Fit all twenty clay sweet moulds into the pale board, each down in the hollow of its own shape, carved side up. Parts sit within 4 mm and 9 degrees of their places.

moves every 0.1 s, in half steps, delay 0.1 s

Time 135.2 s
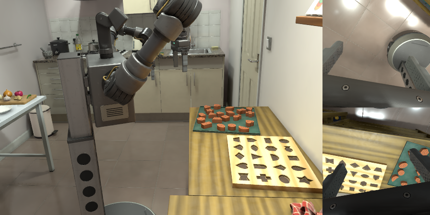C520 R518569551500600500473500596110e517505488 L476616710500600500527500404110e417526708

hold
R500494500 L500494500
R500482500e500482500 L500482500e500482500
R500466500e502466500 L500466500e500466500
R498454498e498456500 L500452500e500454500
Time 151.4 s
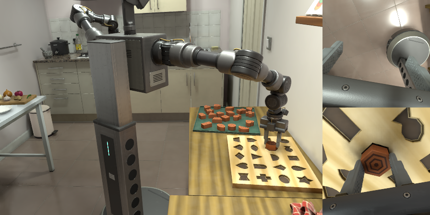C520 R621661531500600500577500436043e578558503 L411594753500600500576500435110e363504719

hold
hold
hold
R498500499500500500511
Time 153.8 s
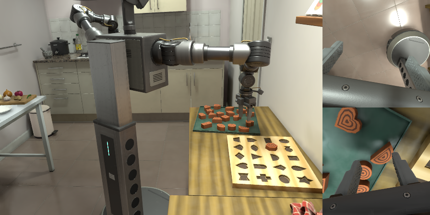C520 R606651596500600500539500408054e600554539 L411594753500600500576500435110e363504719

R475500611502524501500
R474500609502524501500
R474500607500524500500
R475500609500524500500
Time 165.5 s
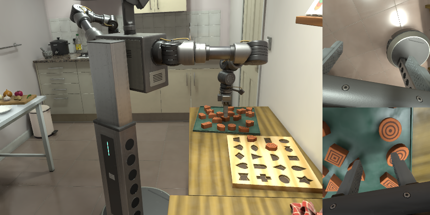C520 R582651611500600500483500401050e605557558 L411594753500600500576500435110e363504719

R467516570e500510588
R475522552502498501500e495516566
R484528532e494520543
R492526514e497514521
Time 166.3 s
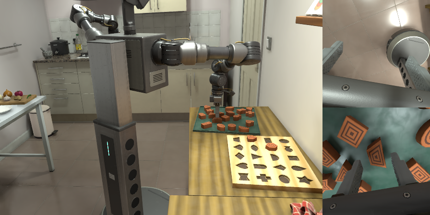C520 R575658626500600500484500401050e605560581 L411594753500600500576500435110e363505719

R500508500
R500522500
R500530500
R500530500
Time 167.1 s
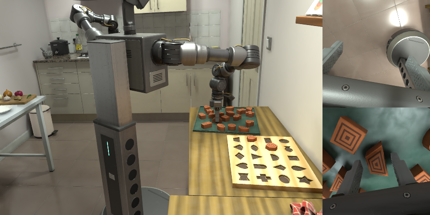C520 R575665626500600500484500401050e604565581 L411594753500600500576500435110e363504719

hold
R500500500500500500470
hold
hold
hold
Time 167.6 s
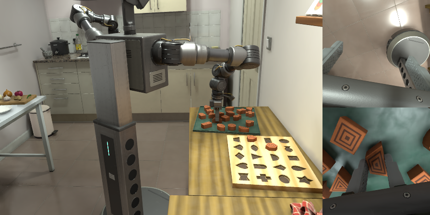C520 R575665626500600500484500401027e604565581 L411594753500600500576500435110e363504719

hold
hold
hold
R500500500500500500490
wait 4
R500486500
R500470500
R500456500
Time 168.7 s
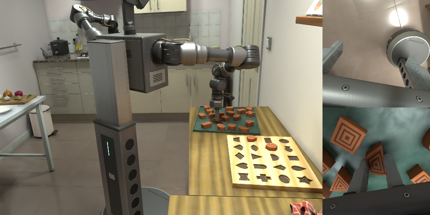C520 R575664626500600500484500401026e604565581 L411594753500600500576500435110e363505719

R500450496
R506456485500492500500
R512468468500482500500
R520480445498466499500
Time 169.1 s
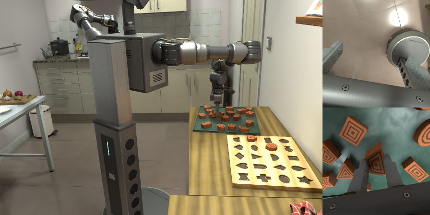C520 R576654625500600500486500401026e605559578 L411594753500600500576500435110e363504719

R527486424498450499500
R530492408500440500500
R529496399500436500500
R526498398500432500500e478492383
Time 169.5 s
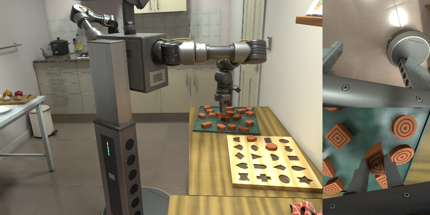C520 R581651610500600500520500402026e605556560 L411594753500600500576500435110e363505719

R522498396500430500500
R518500396500430500500
R514500395498432499500
R509502392498430499500
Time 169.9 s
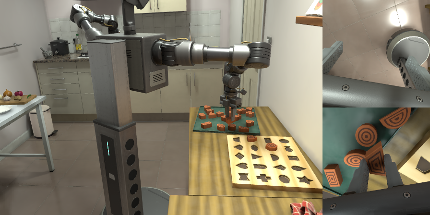C520 R586651588500600501565500424026e598556534 L411594753500600500576500435110e363505719

R505504395500430500500
R502508407500438500500
R498512425498448499500
R498516451498462499500
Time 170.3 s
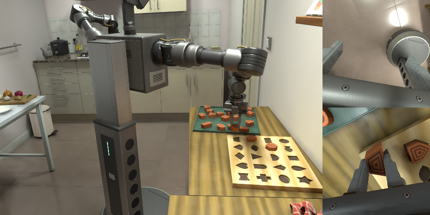C520 R587652565500600501593500463026e584558510 L411594753500600500576500435110e363505719

R500518471500476500500
R501512487500488500500
hold
hold
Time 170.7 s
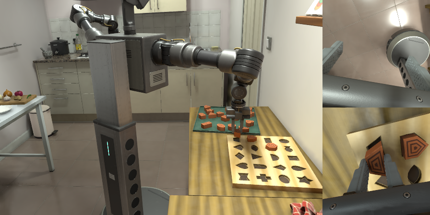C520 R587655558500600500598500483026e579558504 L411594753500600500576500435110e363505719

R498514499
R498528499
R500530500
R502524501500500500500
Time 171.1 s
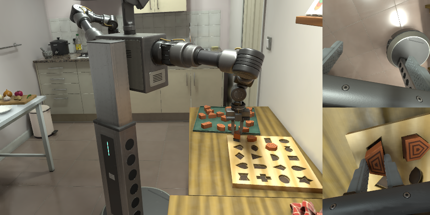C520 R587658558500600500599500483026e580558506 L411594753500600500576500435110e363505719

R500518500
R500512500
R500506500
hold
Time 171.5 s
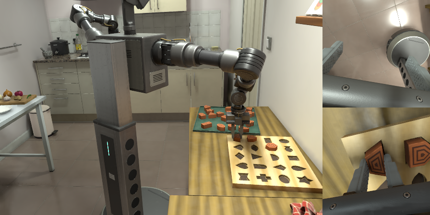C520 R587662558500600500599500483026e582558508 L411594753500600500576500435110e363505719

hold
R498500499500500500511
hold
hold
hold
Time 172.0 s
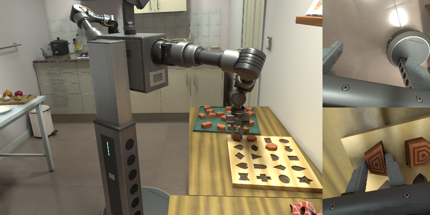C520 R587663558500600500599500483037e582558508 L411594753500600500576500435110e363505719

R500496500
R500478500
R501460503
R499456517
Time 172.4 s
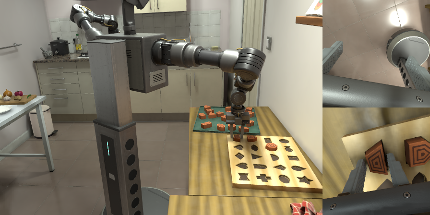C520 R587661558500600500599500483037e581558507 L411594753500600500576500435110e363505719

R497460536500500500520
R499470561499498502500
R498480584
R494490602
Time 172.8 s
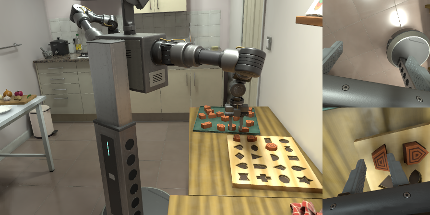C520 R587652565500600500599500483040e584557510 L411594753500600500576500435110e363505719

R492494610
R492496612500498500500
R491498614e550498629
R487500612e539492633
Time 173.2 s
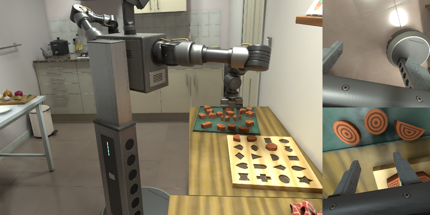C520 R585651588500600500599500484057e599558534 L411594753500600500576500435110e363504719

R487500612500498500500e528496629
R485500612e517504624
R483500613e509504618
R483500613e501502616
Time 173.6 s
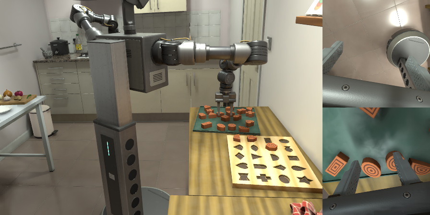C520 R583651612500600499599500486057e605557562 L411594753500600500576500435110e363504719

R483498613503498499500e492500617
R480500609e485498612
R479496611500498500500e478500608
R477500610500498500500e471504610
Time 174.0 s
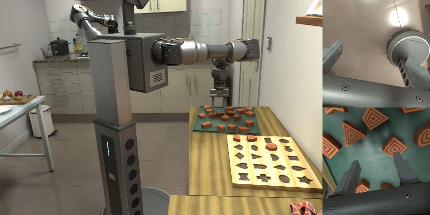C520 R579651636500600500599500486057e604557587 L411594753500600500576500435110e363505719

R477500610
R475504609
R474506607
R476512594500498500500
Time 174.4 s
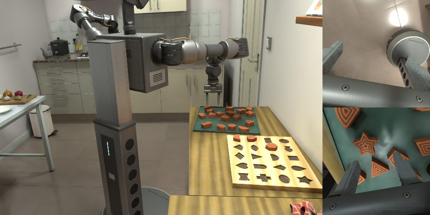C520 R574651660500600500599500487057e596558610 L411594753500600500576500435110e363504719

R481518577
R488526552
R493530530
R498520510
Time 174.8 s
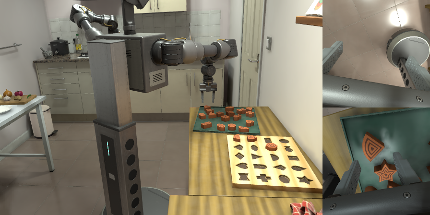C520 R569655677500600499599500488057e587561625 L411594753500600500576500435110e363504719

hold
R503500499503500499500
hold
hold
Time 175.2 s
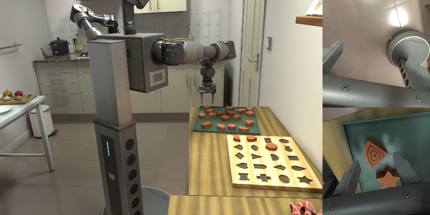C520 R569658679500600500599500488057e586563627 L411594753500600500576500435110e363504719

R500514500500498500500
R500528500
R500532500
R500526500
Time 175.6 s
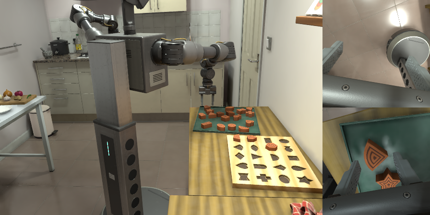C520 R569660679500600500599500489057e586565627 L411594753500600500576500435110e363504719

R500516500
R498508499
hold
hold
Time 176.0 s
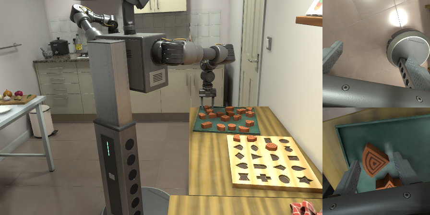C520 R569664679500600500599500489057e585568627 L411594753500600500576500435110e363504719

R501500498500500500477
hold
hold
R500500500
hold
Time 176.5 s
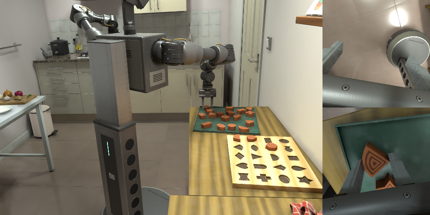C520 R569665679500600500599500489041e585568627 L411594753500600500576500435110e363504719

hold
R500500500500500500491
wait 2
R500486500
R500470500
R500456500
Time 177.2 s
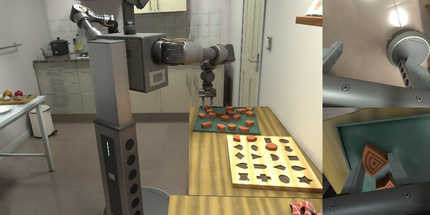C520 R569664679500600500599500489040e585567627 L411594753500600500576500435110e363504719

R502450496
R505456483500508500500
R512466468500518500500
R523478444500534500500e533474456
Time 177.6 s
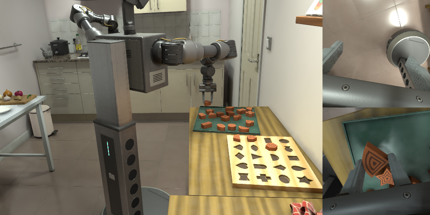C520 R569654677500600500599500487040e588561625 L411594753500600500576500435110e363504719

R530486423499548502500e540472439
R530492408499558502500e544486421
R532496398500566500500
R531498396500568500500
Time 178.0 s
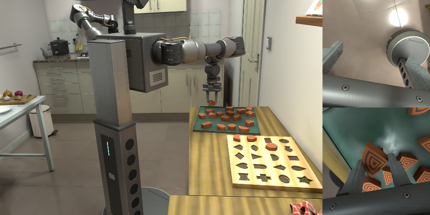C520 R575651662500600500589500455040e596557611 L411594753500600500576500435110e363504719

R530498393499568502500
R526500391499568502500e527500394
R523500394500568500500e520486402
R521500393498568499500e514484399
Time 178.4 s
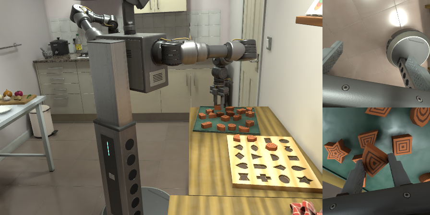C520 R581651640500600500557500418040e604558589 L411594753500600500576500435110e363504719

R518500394500568500500e507494396
R515500393500568500500
R514500390500568500500
R512500389499568502500
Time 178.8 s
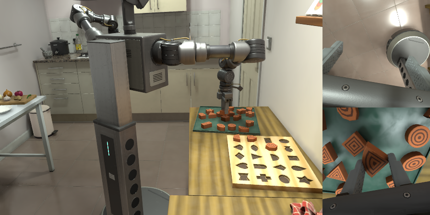C520 R585651617500600501509501400040e605556565 L411594753500600500576500435110e363504719

R509500390499568502500
R506500389498568499500
R503500390498568499500
R500500391500568500500
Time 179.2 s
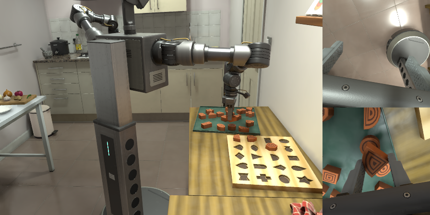C520 R588651593500600500459500409040e600557539 L411594753500600500576500435110e363504719

R496498391500568500500
R495498388500568500500
R493500388500568500500
R490502389499566502500
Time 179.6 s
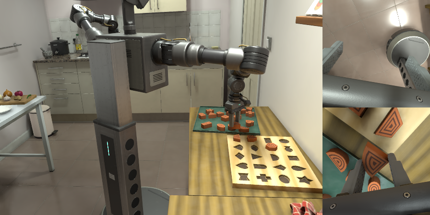C520 R587651569500600501419501441040e587557514 L411594753500600500576500435110e363504719

R488504390499566502500e405498408
R488508405498560499500e416504428
R489512425498552499500
R493516447500538500500
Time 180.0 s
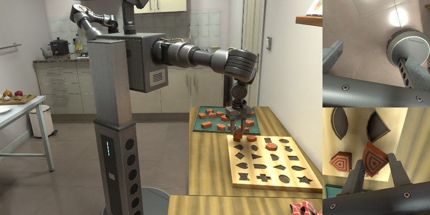C520 R585652546500600500401500485040e568557494 L411594753500600500576500435110e363504719

R496516470500522500500
R498510486498510499500
R499504497
hold
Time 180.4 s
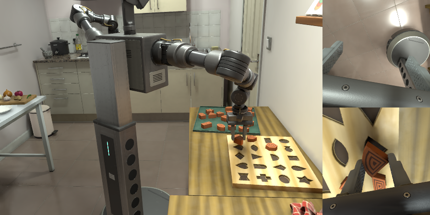C520 R584655538500600500400500505040e562556490 L411594753500600500576500435110e363504719

hold
R500514500
R500528500
R501530498
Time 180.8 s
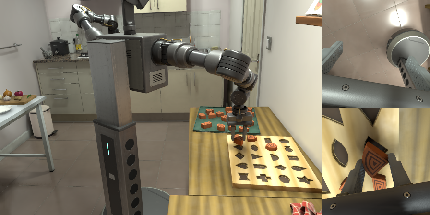C520 R584656539500600500400500505040e562557490 L411594753500600500576500435110e363504719

R501526498
R500518500
R500512500
R497506501
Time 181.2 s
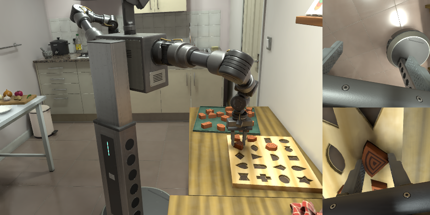C520 R584662538500600500400500505040e565557492 L411594753500600500576500435110e363504719

hold
hold
hold
R500500500502500501511
hold
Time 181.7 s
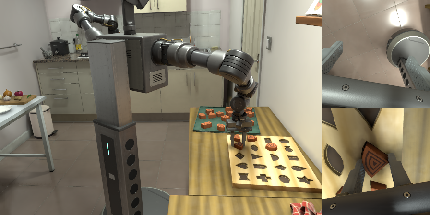C520 R583663538500600500400500505040e565557492 L411594753500600500576500435110e363504719

hold
hold
hold
hold
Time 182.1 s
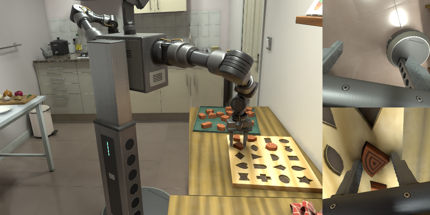C520 R583663538500600500400500505051e565557492 L411594753500600500576500435110e363504719

R500488500e490506493
R500468500
R503456508
R507456523498498499500
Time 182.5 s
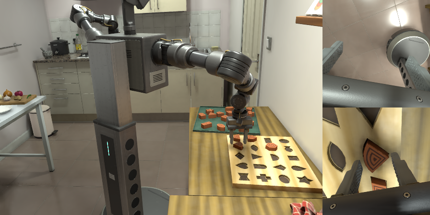C520 R584658539500600501400500505051e563558491 L411594753500600500576500435110e363505719

R515464546498496499500
R522476569500494500500
R524486589499494502500
R523492602499492502500
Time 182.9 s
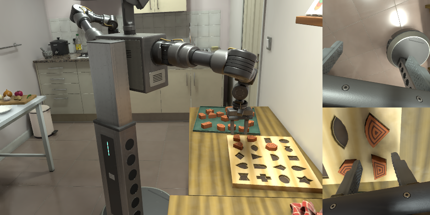C520 R587651550500600500400500502051e569556496 L411594753500600500576500435110e363505719

R518496611500492500500
R516498612500492500500
R510500611500492500500
R506504610500492500500e566498613
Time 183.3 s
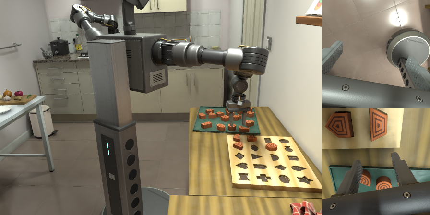C520 R591651573500600500400500496051e588557516 L411594753500600500576500435110e363505719

R502510604502492501500e554494609
R499516587502492501500e537504593
R496522564501494498500e525512572
R496528540501496498500e515512550
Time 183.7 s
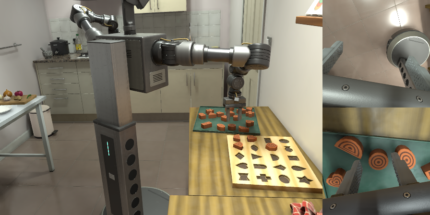C520 R591654594500600500401500490051e600557539 L411594753500600500576500435110e363505719

R497526521
hold
hold
hold
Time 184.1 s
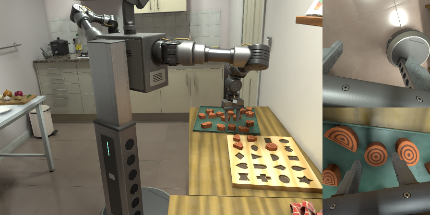C520 R591658598500600500401500489051e602560546 L411594753500600500576500435110e363504719

hold
R500514500
R502530501
R503532499
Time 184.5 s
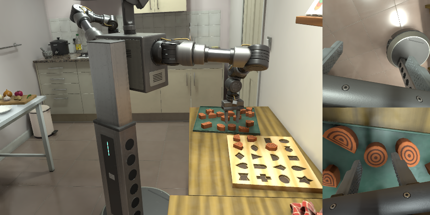C520 R590660598500600500401500489051e602560546 L411594753500600500576500435110e363504719

R500524500
R498516499
R500508500
hold
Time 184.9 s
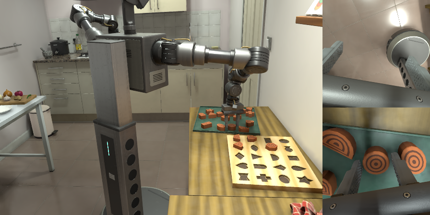C520 R591664598500600500401500489051e602563548 L411594753500600500576500435110e363504719

R500500500
R500500500500500500483
hold
hold
hold
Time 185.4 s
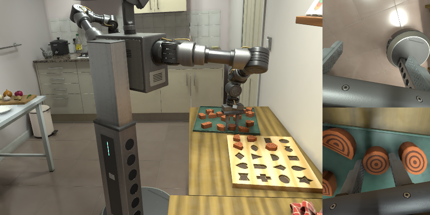C520 R591665598500600500401500489041e602563548 L411594753500600500576500435110e363504719

hold
hold
R500486500500500500490
R500470500500500500490
R500456500500500500490
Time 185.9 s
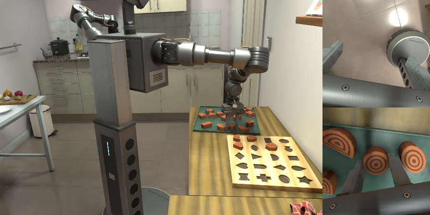C520 R591663598500600500401500489041e602563547 L411594753500600500576500435110e363504719

R500450496
R510456487
R524468476
R544480460499502502500
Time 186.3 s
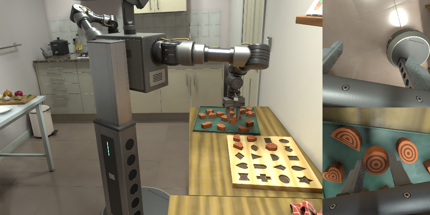C520 R592653596500600500401500489041e602558544 L411594753500600500576500435110e363504719

R559488445500504500500
R572492431500506500500
R577494425500506500500
R578498423500506500500
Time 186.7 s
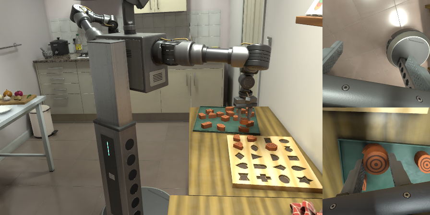C520 R606651584499600500400499492041e597557531 L411594753500600500576500435110e363504719

R580500424499506497500
R580500424499506497500
R580500424498506499500
R581502422500506500500
